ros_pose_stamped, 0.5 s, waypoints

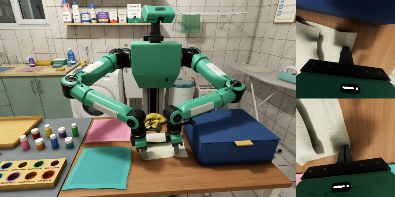R 596 -94 815, 0 18 -98, 100 1 0, 1. L 581 62 820, -1 15 -99, 100 1 -1, 0. Base. Camera 1259 -113 1391, -92 5 -39, 6 100 0
right_pose: {position: {x: 0.5965, y: -0.0941, z: 0.8148}, orientation: {x: -0.700, y: -0.708, z: -0.063, w: 0.065}}
right_gripper: {position: 0.0014}
left_pose: {position: {x: 0.5805, y: 0.0621, z: 0.8197}, orientation: {x: -0.703, y: -0.707, z: -0.047, w: 0.056}}
left_gripper: {position: 0.0000}
base: {forward: 0.0000, left: 0.0000, turn_left: 0.000}

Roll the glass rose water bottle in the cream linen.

right_pose: {position: {x: 0.5964, y: -0.0946, z: 0.8118}, orientation: {x: -0.701, y: -0.707, z: -0.063, w: 0.066}}
right_gripper: {position: 0.0031}
left_pose: {position: {x: 0.5780, y: 0.0616, z: 0.8196}, orientation: {x: -0.702, y: -0.710, z: -0.040, w: 0.047}}
left_gripper: {position: 0.0360}
base: {forward: 0.0001, left: 0.0000, turn_left: 0.000}
